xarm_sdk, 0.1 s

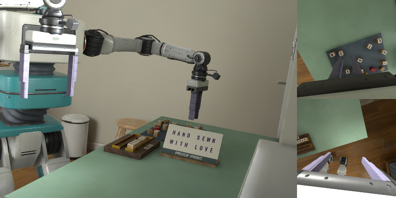R 417 -141 227, 0 0 -100, 0 -100 0, 128. L 338 615 82, 0 -1 -100, 26 -97 1, 30. Base. Camera 1331 -632 418, -71 68 -17, 68 73 11
right.set_servo_cartesian([417.2, -140.7, 227.2, -179.9, 0.0, 0.0])
right.set_gripper_position(850)
left.set_servo_cartesian([337.6, 614.9, 81.6, 179.5, 0.2, 15.1])
left.set_gripper_position(198)
base.move(0.0, 0.0, 0.0)

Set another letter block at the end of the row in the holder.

right.set_servo_cartesian([417.1, -141.0, 227.2, -180.0, 0.1, 0.0])
left.set_servo_cartesian([329.7, 662.6, 76.6, 179.9, 0.0, 26.1])
